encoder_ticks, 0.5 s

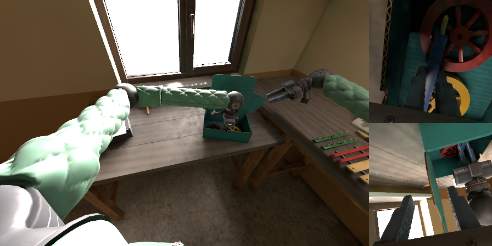R joints 74 47 -71 79 130 -76 -72, 887 -236 203, -13 81 -57, -99 -13 4, 46. L joints 78 25 -90 100 78 -87 -7, 738 -40 36, 0 0 -100, 99 14 0, 13. Torso joints 591. Base. Head 17 42. Camera 145 21 606, 70 22 -68, 29 -96 -1
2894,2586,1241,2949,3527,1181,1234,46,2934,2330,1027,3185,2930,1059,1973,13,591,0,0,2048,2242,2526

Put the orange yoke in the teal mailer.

2893,2586,1241,2948,3527,1182,1233,46,2934,2330,1029,3186,2932,1056,1973,30,591,0,0,2048,2241,2526
